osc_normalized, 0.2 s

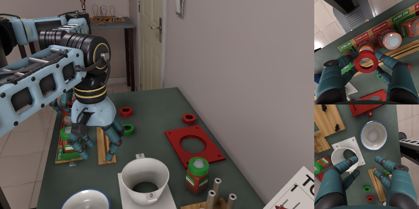R 373 -271 189, 0 1 -100, -95 31 0, 35, tips 19 -26 131, 19 25 131, -19 25 131, -19 -25 131. L 282 27 134, 1 0 -100, 47 88 1, 34, tips 19 24 130, 19 -26 130, -19 -26 131, -19 25 130. Base. Camera 396 -683 538, 22 83 -51, 97 -25 2

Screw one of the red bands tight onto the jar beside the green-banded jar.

[0.000, 0.000, 0.000, 0.000, 0.000, 0.000, 0.36, 0.000, 0.000, 0.000, 0.000, 0.000, 0.000, 0.000, 0.000, 0.000, 0.000, 0.000, 0.000, 0.000, 0.000, 0.000, 0.000, 0.000, 0.000, 0.66, -0.002, 0.035, 0.017, 0.003, -0.051, 0.036, 0.003, -0.057, 0.034, 0.003, 0.048, 0.027, 0.000, 0.000, 0.000]
